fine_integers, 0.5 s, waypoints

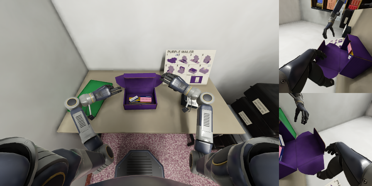R 542 -175 1013, 77 38 -51, 10 72 69, 77, tips 15 1 124, 21 93 126, 4 93 125, -12 93 121, -27 93 108. L 500 167 964, 71 -38 -59, -2 83 -55, 80, tips 15 1 124, 24 -94 126, 6 -94 125, -10 -40 66, -21 -39 59. Base. Head 0 52. Camera 108 0 1459, 61 0 -79, 0 -100 0
54183,-17541,101285,5090,21648,8073,7718,1533,64,12427,2079,9268,12550,383,9297,12505,-1201,9304,12122,-2731,9327,10771,50008,16715,96440,-3074,22733,-6789,7981,1472,77,12406,2408,-9381,12556,635,-9426,12546,-972,-4011,6596,-2109,-3902,5947,0,0,0,-5,9075

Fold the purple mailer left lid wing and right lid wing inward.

56685,-16710,98520,82,17624,8598,7878,1534,5,12424,2073,9372,12550,338,9316,12506,-1201,9402,12122,-2775,9494,10754,55973,15754,98486,-287,17575,-8462,7941,1468,27,12407,2405,-9295,12546,613,-9464,12508,-977,-4007,6561,-2039,-3819,5885,8,0,0,8,9068
